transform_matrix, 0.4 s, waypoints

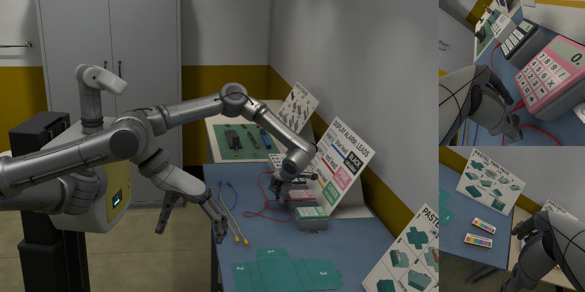R 442 -449 378, 0 0 -100, 100 0 0, 104, tips 9 -10 133, 25 112 135, 6 113 135, -11 113 131. L 610 378 30, -19 -5 -98, 27 -96 0, 9, tips 17 -32 122, 18 -69 124, 7 -47 80, -11 -43 71. Base. Camera 619 -1275 886, -13 92 -36, 99 15 1
right matrix: 0.000 1.000 -0.002 0.442 1.000 0.000 0.000 -0.449 0.000 -0.002 -1.000 0.378; gripper: 0.104; thumb: 0.009 -0.010 0.133; index: 0.025 0.112 0.135; middle: 0.006 0.113 0.135; ring: -0.011 0.113 0.131
left matrix: 0.945 0.266 -0.192 0.610 0.261 -0.964 -0.052 0.378 -0.199 -0.001 -0.980 0.030; gripper: 0.009; thumb: 0.017 -0.032 0.122; index: 0.018 -0.069 0.124; middle: 0.007 -0.047 0.080; ring: -0.011 -0.043 0.071
base: 0.000 0.000 0.000

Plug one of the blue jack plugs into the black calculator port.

right matrix: 0.000 1.000 -0.003 0.442 1.000 0.000 -0.001 -0.449 -0.001 -0.003 -1.000 0.378; middle: 0.007 0.113 0.135
left matrix: 0.811 0.559 -0.171 0.588 0.548 -0.829 -0.114 0.406 -0.205 -0.001 -0.979 0.105
